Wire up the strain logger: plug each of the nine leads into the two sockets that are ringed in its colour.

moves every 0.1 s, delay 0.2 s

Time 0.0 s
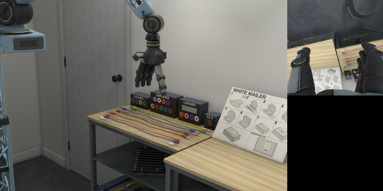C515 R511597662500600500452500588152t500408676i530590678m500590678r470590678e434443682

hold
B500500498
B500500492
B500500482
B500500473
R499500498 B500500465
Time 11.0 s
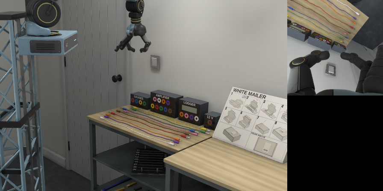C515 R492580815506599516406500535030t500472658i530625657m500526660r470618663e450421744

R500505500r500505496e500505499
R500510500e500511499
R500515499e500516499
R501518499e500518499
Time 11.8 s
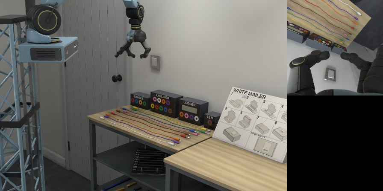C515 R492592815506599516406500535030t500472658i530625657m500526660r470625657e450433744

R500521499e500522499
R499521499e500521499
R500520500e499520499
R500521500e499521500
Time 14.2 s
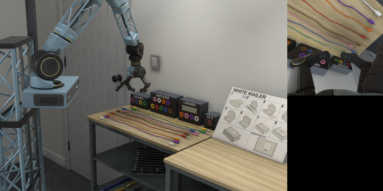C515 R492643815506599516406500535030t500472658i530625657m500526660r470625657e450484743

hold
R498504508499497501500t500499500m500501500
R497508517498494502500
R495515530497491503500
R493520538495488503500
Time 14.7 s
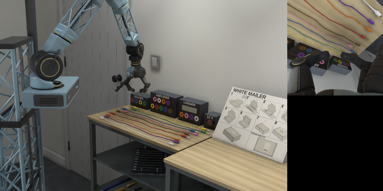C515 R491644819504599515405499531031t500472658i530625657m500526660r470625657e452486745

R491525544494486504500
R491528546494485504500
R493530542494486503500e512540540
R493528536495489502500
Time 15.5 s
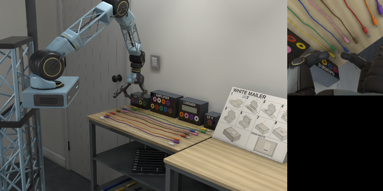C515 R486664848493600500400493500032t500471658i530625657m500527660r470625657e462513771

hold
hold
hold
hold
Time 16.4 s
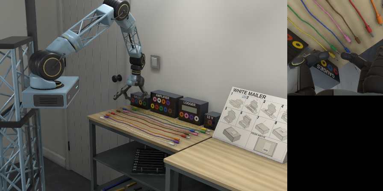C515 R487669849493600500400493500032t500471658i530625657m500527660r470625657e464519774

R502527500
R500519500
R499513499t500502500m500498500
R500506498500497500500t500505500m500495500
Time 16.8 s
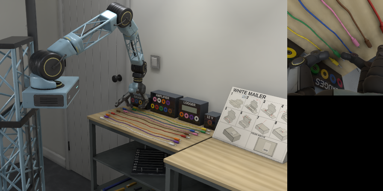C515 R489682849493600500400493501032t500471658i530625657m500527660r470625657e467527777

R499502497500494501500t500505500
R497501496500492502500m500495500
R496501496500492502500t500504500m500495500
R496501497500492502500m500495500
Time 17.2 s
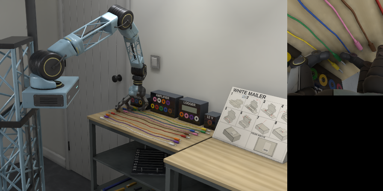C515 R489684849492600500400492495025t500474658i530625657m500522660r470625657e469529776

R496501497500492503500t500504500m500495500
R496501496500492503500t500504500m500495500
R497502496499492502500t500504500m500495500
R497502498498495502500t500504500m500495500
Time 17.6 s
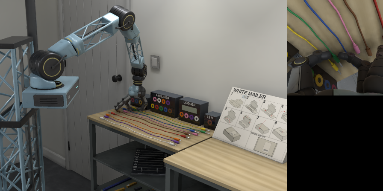C515 R487684848490599499402490484016t500477658i530625657m500517660r470625657e471530774

R497502499498498501500t500505500m500495500
R498502500497500501500m500495500
R498501500497500501500t500505500m500495500
R498502500497500501500t500503499i500499501m500496498r500499500
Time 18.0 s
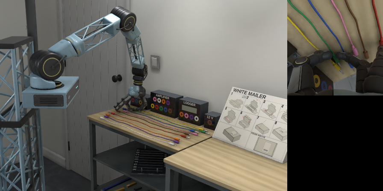C515 R487684847489599496403488478007t500481658i530625657m500511660r470625657e471531775

Rt500509495i500494505m500487492r500495504
R498502499498500500500i500493506m500488493r500493506
R499501499t500505497i500492506m500493496
Rt500505498i500492506m500493496r500493505
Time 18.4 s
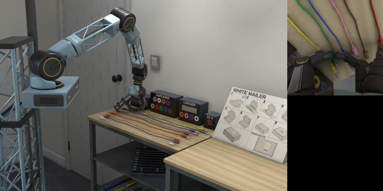C515 R487684847488599493403487479000t500484657i530622659m500506659r470622659e471532776

R500501499500500501500i500493505m500492496r500493505
Rt500506498i500494504m500491495r500494505
Rt500507497i500496503m500490494r500495504
Ri500497502m500489494r500495503
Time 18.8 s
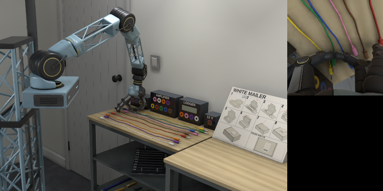C515 R487684847488599492403487479000t500485657i530613666m500506659r470614665e471532776

R499494499t500508496i500497502m500488493r500500499
R499485499i500497502m500487492r500499500e495488497
R498475496t500509496i500497502m500486492r500497501
R496470490500502500500
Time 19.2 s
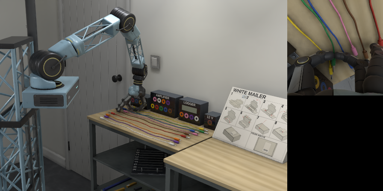C515 R487682847488599492403487479000t500485657i530609669m500506659r470610668e470530776

R494473476499508499500t500510495i500497502m500484490r500496503
R491479459498515497500
R491483449498520496500t500511494i500497502m500482489r500497502
R495485446498523496500
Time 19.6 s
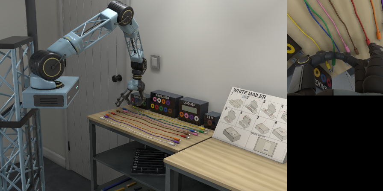C515 R485672840489599493402488486000t500486658i530606671m500506660r470606670e466516769

R502487447496526497500t500512493i500497501m500481487r500497502
R509489451495528497500t500513492m500480486r500497501e486476487
R518492460495530497500t500514492i500497501m500479486r500497502e489485493
R528495471494531497500
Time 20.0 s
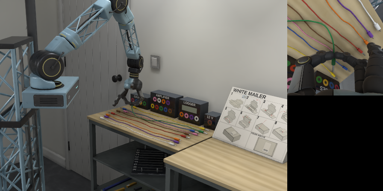C515 R483666817492599492403494522000t500486658i530602673m500506661r470603672e459502761

R539499486494529498500t500515491i500497502m500478484r500497501
R547502502494526498500i500497502m500477483r500497501
R547505514496518499500t500516490i500497502m500476482r500497501
R541507521498508499500
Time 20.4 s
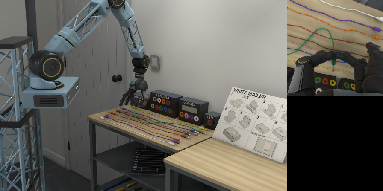C515 R497664807492599489421501562000t500486658i530600674m500506661r470599674e460504762

R531512520i500497501m500475482r500497501
R520516516
R513518512
R509516509
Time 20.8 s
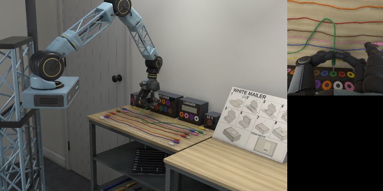C515 R513668815491599487430503571000t500486659i530596676m500506661r470596675e467516767

R505512506
R502507503
hold
hold
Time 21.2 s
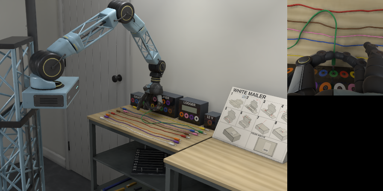C515 R516674818491599486429503571000t500486659i530595676m500506661r470595675e469521769

hold
R501501503
R503502506499501501500
R504502506
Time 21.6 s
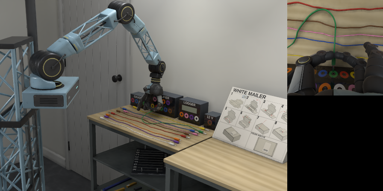C515 R516674818491599487429503570000t500486659i530595676m500506661r470595675e469521770

R505501505
R505500505
R505500505
R504500504
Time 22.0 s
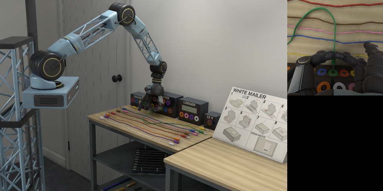C515 R518675821490598486430503571000t500486659i530595676m500506661r470595675e470524771

hold
hold
hold
R502500502502499498500t500515490i500499501m500477483r500499501
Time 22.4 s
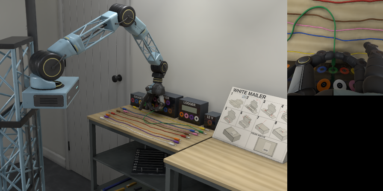C515 R519675822491599486430503571000t500486659i530595676m500506661r470595675e471525771

R504500504504498496500t500513492m500480486
R505499505505497495500t500512493m500482488
R505499506505497495500t500511494m500484490
R505500505505498495500t500510494m500485490
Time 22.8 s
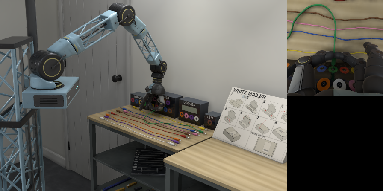C515 R520675823495599490428503570000t500486659i530595677m500506661r470594676e470523770

R506500506505498495500t500509495m500487492
R507500507506497495500i500501499r500501499
R509499509506497495500r500501500
R511499512t500509495
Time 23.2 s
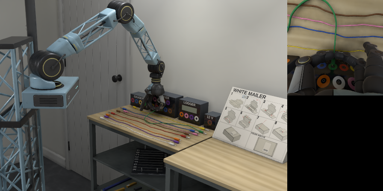C515 R521675824502600496426504568000t500486659i530594677m500507661r470594676e469520769

R514498515
R511499513m500487492r500499500
R512498514
R514498515
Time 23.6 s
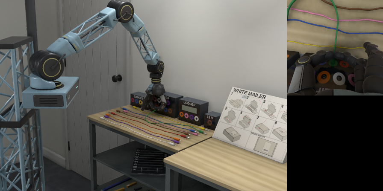C515 R523675826505600500425504566000t500486659i530595676m500507661r470595676e469520769

Rt500508495i500499500
R510499511
R505500507
R502500503
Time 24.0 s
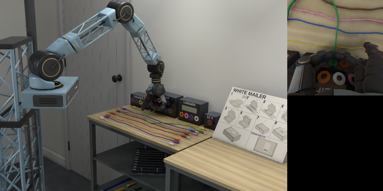C515 R523675826505600500425504566000t500486659i530595676m500507661r470594676e469520769

R499501501e497498503
R499501500
hold
hold
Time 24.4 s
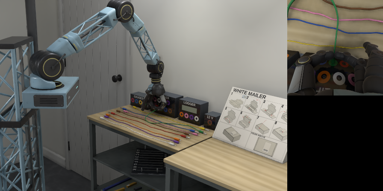C515 R523675826506600501425504566000t500485659i530594676m500507661r470594676e468519769

R499501499
hold
R498501499
hold
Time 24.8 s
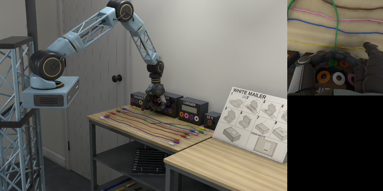C515 R523675826505600501425504566000t500485659i530594676m500507661r470594676e468519769

hold
R499501499t500507495i500503499m500490493r500503499
Rt500502497i500512494m500499496r500512494
Rt500496498i500522488m500508498r500517491
R499499499t500494499i500521487m500512499r500517490
R498490499t500494500i500516489m500512501r500516489
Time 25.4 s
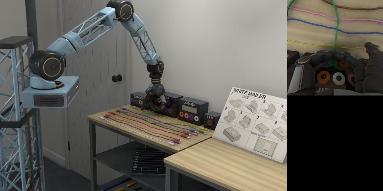C515 R523675826505600501425503566000t500485658i530605671m500508659r470604671e468519769

R495481498500499500500i500512491m500507501r500514489
R484477497500494500500t500498500r500511491
R473479498501488501500t500502500m500498500
R463485500501479502500t500502500r500503498
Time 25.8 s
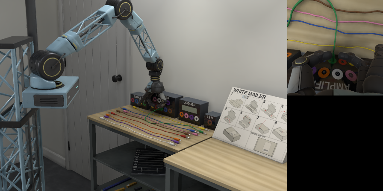C515 R520669825505600501423504563016t500479658i530623658m500519660r470622659e465513767

R459491500500472503500
R457495501500469504500
R456495502500468504500
R455496502499467504500
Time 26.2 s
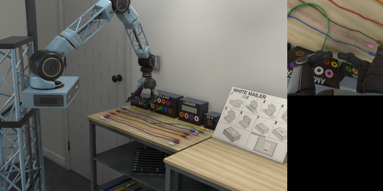C515 R503664826501600503405500531012t500481658i530625657m500517660r470625657e463506761

R455497502499467504500
R455499503499468504500e498497498
R456500502499468503500
R455501502498468503500
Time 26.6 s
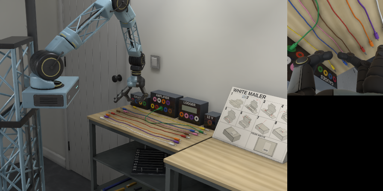C515 R484663827496600501402496483012t500481658i530625657m500517660r470625657e463503758

R456501502497469503500
R458502502498471503500
R460503502498474502500
R468502502498483501500
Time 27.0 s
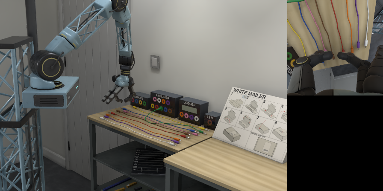C515 R465663828493600495420492441012t500481658i530625657m500517660r470625657e461503760

R478501502499491501500
R489501500
R495501499500499501500
hold
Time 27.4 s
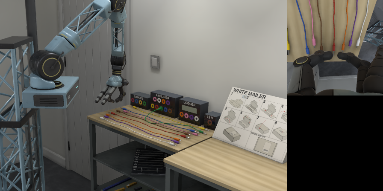C515 R455664828493599492432490427012t500481658i530625657m500517660r470625657e459503764

hold
hold
R501508498
R502517497
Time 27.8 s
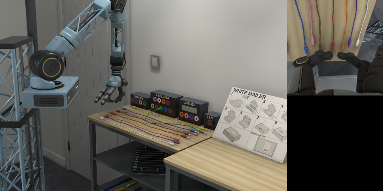C515 R455664828493599492432489427012t500481658i530625657m500517660r470625657e459504763

R503527497
R503531497
R502531497e503518517
R501527499e501516516
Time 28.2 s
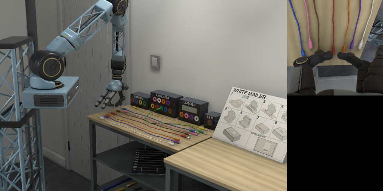C515 R456674827492599492432489427012t500481658i530625657m500517660r470625657e462510768

R499520500e501513511
R500513499t500501500m500498500
R500506499499500499500t500504500m500495500
R500501500499500498500
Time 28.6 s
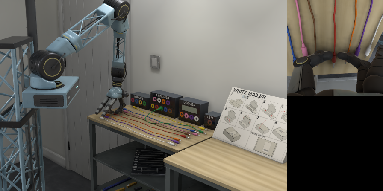C515 R456684827492599492432489427012t500481658i530625657m500516660r470625657e463516772

R499500500498500498500t500504500m500495500
R500500500498500499500t500504500m500495500
R500500500498500499500t500504500m500495500
R500500500498500499500t500501499i500499501m500496498
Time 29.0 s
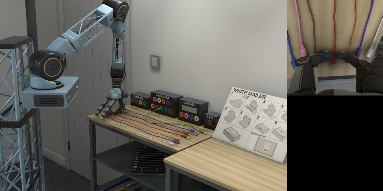C515 R456684827494599490432489428002t500485658i530625657m500511660r470625657e461516775

Rt500501498i500496503m500495496r500497503
Rt500503498i500495504m500494496r500496503
Ri500496504m500495498r500496503
Ri500496503r500498502
